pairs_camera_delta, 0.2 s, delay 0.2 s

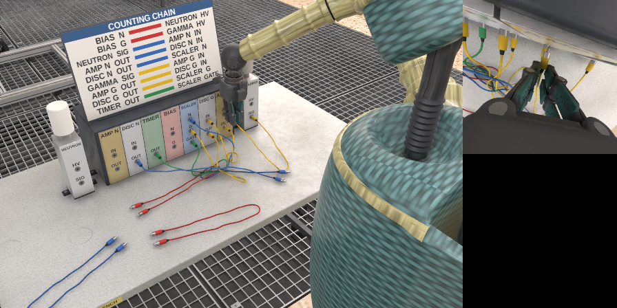R 6 -127 1596, -1 78 63, 82 -35 45, 12. Camera 961, -3 -81 -59

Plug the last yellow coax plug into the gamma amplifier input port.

position x=-6 y=-6 z=+7 rotation rx=+0.2 ry=-0.1 rz=+0.2 grip=-5
